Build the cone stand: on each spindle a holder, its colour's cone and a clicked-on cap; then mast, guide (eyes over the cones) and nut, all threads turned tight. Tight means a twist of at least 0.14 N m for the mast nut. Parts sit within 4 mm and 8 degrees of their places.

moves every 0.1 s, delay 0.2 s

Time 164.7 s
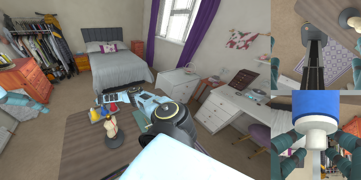C540 R415659399460570559418501443026t519479631i519521631m481523631r481478631e504587340 L417557282500600500550500587112t519566631i519434631m481434631r481566631e421515207 E440539

hold
hold
hold
hold
hold
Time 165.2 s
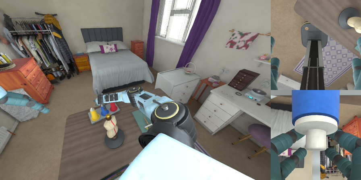C540 R415659399460570559418501443026t519479631i519521631m481523631r481478631e504587340 L417557281500600500550500587112t519566631i519434631m481434631r481566631e421515207 E440539

R509482489t500496500i500504500m500503500r500497500e504489507
R517464479e523481516
R525451477501498499500
R531453483502494496500
R539471490506485489500
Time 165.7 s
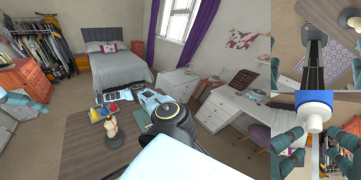C540 R418653395460570559418501443032t519475631i519524631m481525631r481475631e509584343 L417558281501600500550500587112t519566631i519434631m481434631r481566631e421515206 E440539

R549491494509476482500
R558508496512470477500
R564514496513467475500
R567516495514467475500
R568516494514466475500
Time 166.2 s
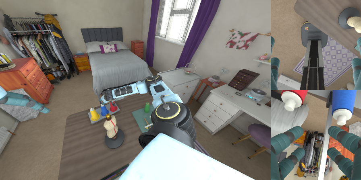C540 R435644391458571556438523425034t519475631i519525631m481526631r481475631e529574349 L417558282501600500550500587112t519566631i519434631m481434631r481566631e421515207 E440539

R567516494514466475500
R566516495514466475500
R564515495514467475500
R562515495513467475500
R561514494513467475500
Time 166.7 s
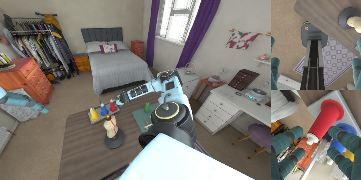C540 R461650389458575551492553416034t519475631i519525631m481526631r481475631e547566347 L416558281500600500550500587112t519566631i519434631m481434631r481566631e420515207 E440539

R561514494513467475500
R560514493514467475500
R559515492514467475500
R558514492514467475500
R557515492514467475500e514492492
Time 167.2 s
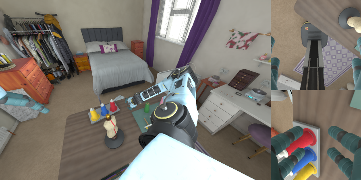C540 R486656386463580548550560438034t519475631i519525631m481526631r481475631e560559342 L416558282500600500550500587112t519566631i519434631m481434631r481566631e420515207 E440539

R557515491514467476500
R557516491514467476500
R556516490513467476500
R556517489513467475500
R556517488514467475500
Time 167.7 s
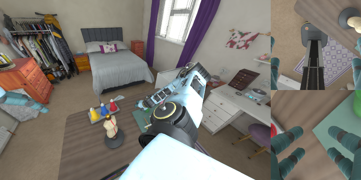C540 R509661383469582548589543484034t519475631i519525631m481526631r481475631e567553337 L416557282500600500550500587112t519566631i519434631m481434631r481566631e420515207 E440539

R555519487514468476500
R550522488513471478500
R543525490510476482500
R529520494506484488500
R516513497503492494500
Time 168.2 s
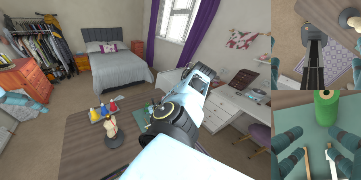C540 R531668378475582551594508532034t519475631i519525631m481526631r481475631e570551336 L416557282500600500550500587112t519566631i519434631m481434631r481566631e420515207 E440539

hold
R503503500
hold
hold
R503512501
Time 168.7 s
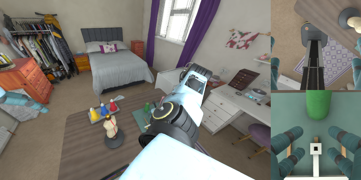C540 R536672376477582552591500542034t519475631i519525631m481526631r481475631e568553337 L416557282500600500550500587112t519566631i519434631m481434631r481566631e420515207 E440539

R502522501
R502528501
R502526501
R503523500
R503519500
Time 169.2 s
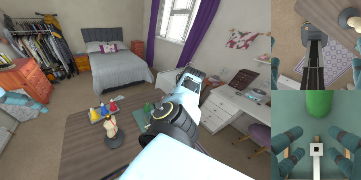C540 R535677376476582552591500542034t519475631i519525631m481526631r481475631e565557339 L416557282500600500550500587112t519566631i519434631m481434631r481566631e420515207 E440539

R503513500
hold
hold
hold
hold
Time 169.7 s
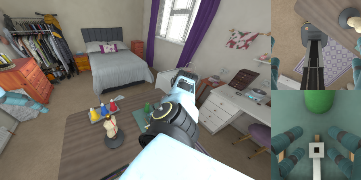C540 R536683376477582552591500541034t519475631i519525631m481526631r481475631e561562342 L416557282500600500550500587112t519566631i519434631m481434631r481566631e420515207 E440539

hold
R502503501
R503504502
hold
R503503501
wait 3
Rm500492502r500508502
Rm500484496r500517496
Rm500483495r500518495
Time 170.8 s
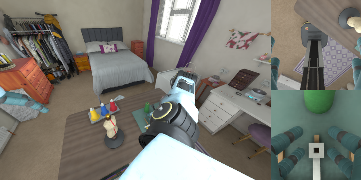C540 R536683376477582552591500541034t519475631i519525631m481526631r481475631e560563342 L416557282500600500550500587112t519566631i519434631m481434631r481566631e420515207 E440539

Rm500483494r500517494
Rm500483493r500517493
hold
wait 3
R501480501
R499458502500499501500
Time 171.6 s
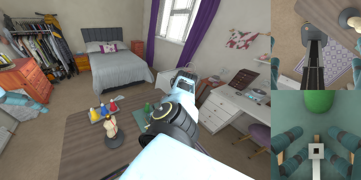C540 R536683376477582552591500541034t519475631i519525631m481517630r481483631e560563342 L416557282500600500550500587112t519566631i519434631m481434631r481566631e420515207 E440539

R490443504499497502500
R481443506498494504500
R470452509496489507500
R461462513494485510500
R452470516493481511500
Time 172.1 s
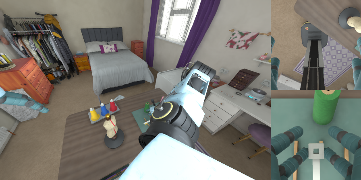C540 R531665377474582550590502544034t519475631i519525631m481517630r481483631e569550336 L416557281500600500550500587112t519566631i519434631m481434631r481566631e420515207 E440539

R447473517493480512500
R444474517493481511500
R443474517494483509500
R443473516497485505500
R442474515499487502500
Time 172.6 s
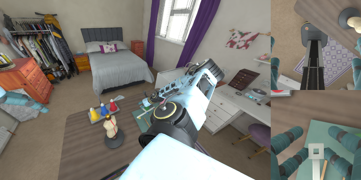C540 R509652383451581532574519564034t519475631i519525631m481517630r481483631e573547332 L416557282500600500550500587112t519566631i519434631m481434631r481566631e420515207 E440539

R441474514500488501500
R440474514500489501500e463498523
R440472514501491500500e467505520
R440472512502493500500e474520517
R439472510503496499500
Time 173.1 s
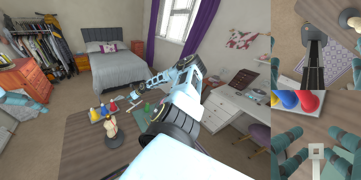C540 R482641388444580521561522576034t519475631i519525631m481517630r481483631e562545340 L416557282500600500550500587112t519566631i519434631m481434631r481566631e420515207 E440539

R444471515505500497500
R446471520507505496500
R446470522508507496500
R441471518507508497500
R435470514506509497500
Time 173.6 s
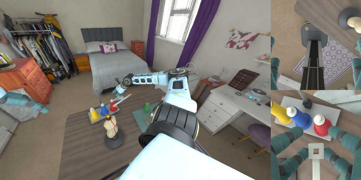C540 R457630394447582522559516579034t519475631i519525631m481517630r481483631e555563345 L416557281500600500550500587112t519566631i519434631m481434631r481566631e420515207 E440539

R433469513506512496500
R433469512505515496500
R434468512505517495500
R437470512505517496500
R447483510505515496500
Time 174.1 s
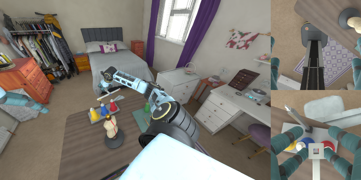C540 R431619401457583536572507569034t519475631i519525631m481517630r481483631e528584345 L416557281500600500550500587112t519566631i519434631m481434631r481566631e421515206 E440539

R459497507505512497500
R476504503
hold
hold
hold
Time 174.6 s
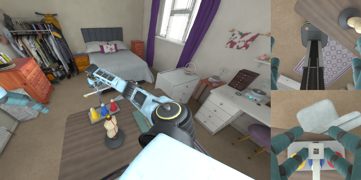C540 R412615405470584546584500555034t519475631i519525631m481517630r481483631e499579341 L417557281500600500550500587112t519566631i519434631m481434631r481566631e421515207 E440539

hold
hold
R503501499499501500500
R503504500496501498500
R504506500494501497500
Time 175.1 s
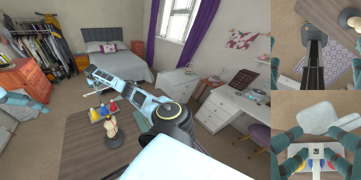C540 R411615405469583547584500555034t519475631i519525631m481517630r481483631e497578340 L417557281500600500550500587112t519566631i519434631m481434631r481566631e421515206 E440539

R504507498494500497500
R505507497
R505507497497500499500
R505507498
R505507498e485489492
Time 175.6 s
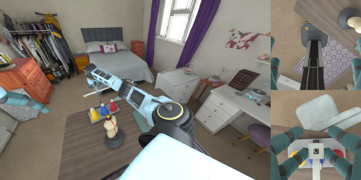C540 R411617405473587542584500554034t519475631i519525631m481517630r481483631e493575339 L417557281500600500550500587112t519566631i519434631m481434631r481566631e421515206 E440539

R505507497500500501500e487492495
R505507497
R506507498
R505508497
R505507497
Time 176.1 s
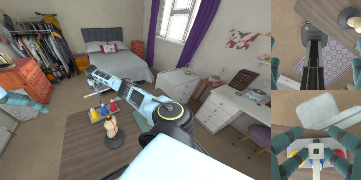C540 R411620405473587541584500554034t519475631i519525631m481517630r481483631e493575339 L417558281500600500550500587112t519566631i519434631m481434631r481566631e421515206 E440539

R505507497
R505507497
hold
hold
hold
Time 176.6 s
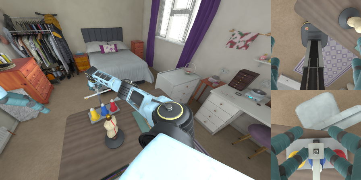C540 R411623405473587541584501554034t519475631i519525631m481517630r481483631e493576339 L417558281500600500550500587112t519566631i519434631m481434631r481566631e421515206 E440539

hold
hold
Rm500511500r500489500
Rr500490499
Rm500510499
Rm500507500r500492500
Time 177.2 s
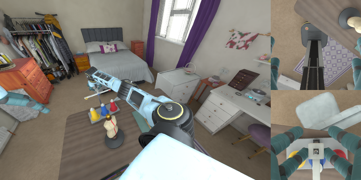C540 R411623406473587541584501555034t519475631i519525631m481518630r481482630e492576339 L417558282500600500550500587112t519566631i519434631m481434631r481566631e421515207 E440539

Rm500502501r500497501
Rm500500501r500499501
Rm500498501r500501501
hold
hold
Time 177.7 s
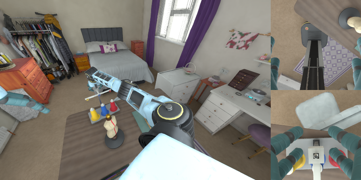C540 R411624405473587541584501554034t519475631i519525631m481529630r481472631e492576338 L417558281500600500550500587112t519566631i519434631m481434631r481566631e421515206 E440539

hold
hold
R505499496
hold
hold
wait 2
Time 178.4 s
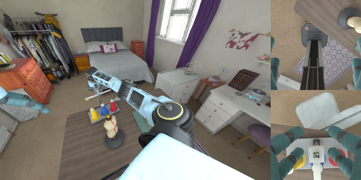C540 R411623405473587541584501554034t519475631i519525631m481527631r481473631e493576339 L417558281500600500550500587112t519566631i519434631m481434631r481566631e421515206 E440539

R507484495
R510469490
R519467480
R528478470
R536490462
R539497458
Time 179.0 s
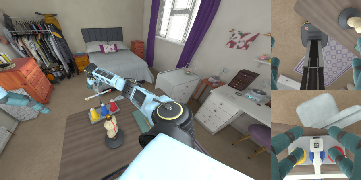C540 R414615401473587541584501554034t519475631i519525631m481527631r481473631e498576341 L417558281501600500550500587112t519566631i519434631m481434631r481566631e421515206 E440539

R539501456
R537503458499499500500
R527503470
hold
R507501495499500499500
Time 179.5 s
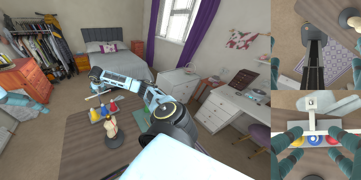C540 R428613384472586542584501555034t519475631i519525631m481527631r481473631e519581346 L417558281500600500550500587112t519566631i519434631m481434631r481566631e420515206 E440539

hold
hold
hold
B497498503
B488492511
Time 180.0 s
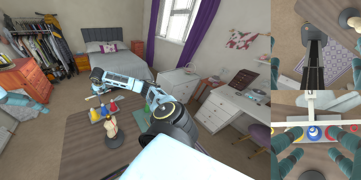C540 R430613382473587541583500555034t519475631i519525631m481527631r481473631e523581347 L417558282500600500550500587112t519566631i519434631m481434631r481566631e421515207 E440539

B476483523
B464474535
B456468543
B451464547
B451464547
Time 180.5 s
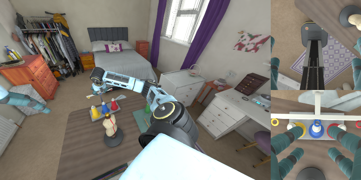C540 R432613381473587541583500555034t519475631i519525631m481527631r481473631e526580346 L418558281501600500550500587112t519566631i519434631m481434631r481566631e421515207 E440539

R500503502 B455467544
B462473536
B471479526
B486489513
hold
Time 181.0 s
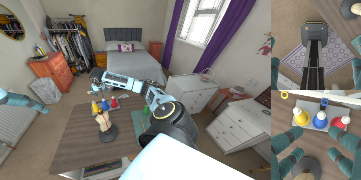C540 R429614382473587541583500555034t519475631i519525631m481527631r481473631e521581347 L416558282500600500550500587112t519566631i519434631m481434631r481566631e417516208 E440539

hold
hold
hold
hold
hold
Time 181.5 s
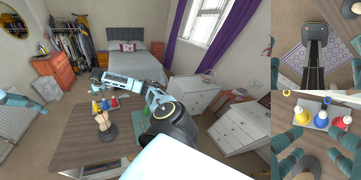C540 R430614382473587541583500555034t519475631i519525631m481527631r481473631e523582346 L416559281501600500550500587112t519566631i519434631m481434631r481566631e421516206 E440539

hold
hold
hold
hold
hold
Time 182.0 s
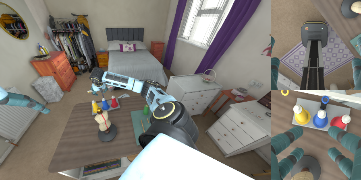C540 R430614382472587541583500555034t519475631i519525631m481527631r481473631e522581346 L416558282500600500550500587112t519566631i519434631m481434631r481566631e420516206 E440539

hold
R525507495498506501500t500497500i500503500m500501500r500499500 L504500500
R546514490496512502500
R563521487495517502500t500498500 L502501500
R569522487494519502500
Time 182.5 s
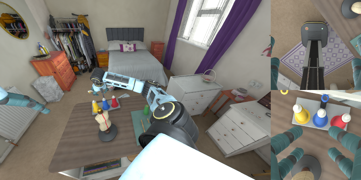C540 R433615381473587541585501553037t519473631i519526631m481527631r481473631e524581347 L417558281500600500550500587112t519566631i519434631m481434631r481566631e421516206 E440539

R570523487494519502500
R570523487494519502500
R570523487494519502500
R570523487493519502500
R569522488493520502500
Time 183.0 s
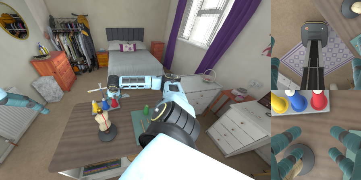C540 R459623375481589541595507529039t519472631i519528631m481528631r481472631e547571346 L416558281500600500550500587112t519566631i519434631m481434631r481566631e420516206 E440539

R569522488493520502500
R569522488493519502500
R569523488493519501500
R569522488494519501500
R569522489494519501500
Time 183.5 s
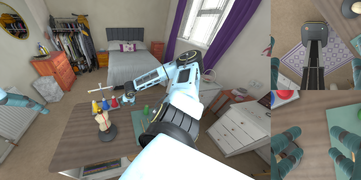C540 R487632370488592536599512501039t519472631i519528631m481528631r481472631e559542341 L416558281501600500550500587112t519566631i519434631m481434631r481566631e420516206 E440539

R569522489494519502500
R568523489494519502500
R568523489494519502500
R568523489494519502500
R568522489494519501500
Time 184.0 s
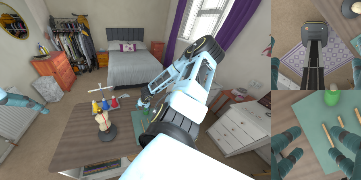C540 R515641364495595531595514473039t519472631i519528631m481528631r481472631e563528333 L416558281500600500550500587112t519566631i519434631m481434631r481566631e420516207 E440539

R568522489494519501500
R568522489494519502500
R568523490494519502500
R568523490494519502500
R568523490494519501500
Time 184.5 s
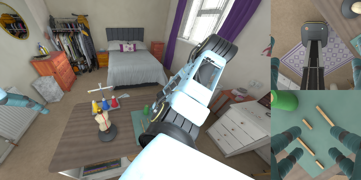C540 R542650360499597523584513447039t519472631i519528631m481528631r481472631e566526329 L416558281500600500550500587112t519566631i519434631m481434631r481566631e420516207 E440539

R569523490494519501500
R569523491494519501500
R569523491494519502500
R569523491494519502500
R569523491494519502500e489529520
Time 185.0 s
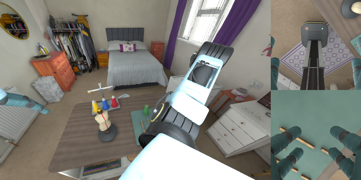C540 R570659355501599514566510425039t519472631i519528631m481528631r481472631e568531330 L416558282500600500550500587112t519566631i519434631m481434631r481566631e419516207 E440539

R569523491494519501500
R570523491494519501500
R570524491494519501500
R565528492495517501500
R556530494496515500500
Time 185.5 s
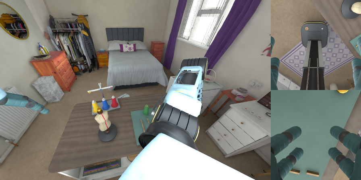C540 R598668351501600505543504410039t519472631i519528631m481528631r481472631e564546339 L416558281500600500550500587112t519566631i519434631m481434631r481566631e419516206 E440539

R538524496
R521515498499505499500
L502501500
hold
hold
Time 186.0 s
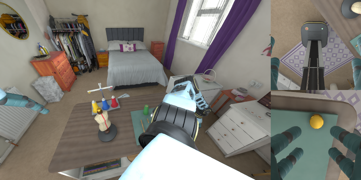C540 R614676348500600500528500404039t519472631i519528631m481528631r481472631e564569338 L416558281500600500550500587112t519566631i519434631m481434631r481566631e419516206 E440539

hold
R503514501
R502524500
R502529500501500501500
R502528501
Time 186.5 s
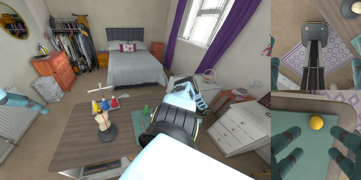C540 R615678348500600500528500404039t519472631i519528631m481528631r481472631e564570338 L416558281500600500550500587112t519566631i519434631m481434631r481566631e419516207 E440539

R503524501501500500500
R504521502
R504515502
hold
hold
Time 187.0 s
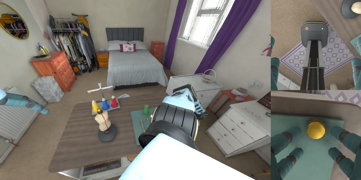C540 R614687348500600500528500404039t519472631i519528631m481528631r481472631e564580335 L416558281500600500550500587112t519566631i519434631m481434631r481566631e419516206 E440539

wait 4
R503504502
hold
hold
hold
Rt500506500i500494500m500494500r500506500
Rt500504499i500495499m500496499r500505499
Rt500514496i500479494m500480494r500520494
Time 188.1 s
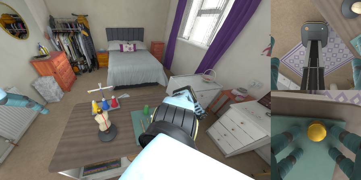C540 R614688348500600501528501404039t519472631i519528631m481527631r481472631e564581334 L416558281500600500550500587112t519566631i519434631m481434631r481566631e419516206 E440539

Rt500505500i500495500m500496500r500505500
Rt500500501i500503501m500498501r500502501
Rt500497501i500504501m500501503r500499503
Rt500510497i500483494m500487496r500514495
Rt500523490i500465483m500469484r500531483
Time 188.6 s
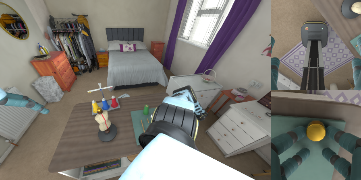C540 R614688348500600501528501404026t519479631i519522631m481518630r481482630e564581334 L416558281500600500550500587112t519566631i519434631m481434631r481566631e419516207 E440539

Rt500531483i500456471m500461471r500539471
Rt500528485i500460474m500473480r500527480
Rt500526487i500460475m500474482r500525483
Rt500525488i500461476m500475483r500524484
Ri500461477m500476484
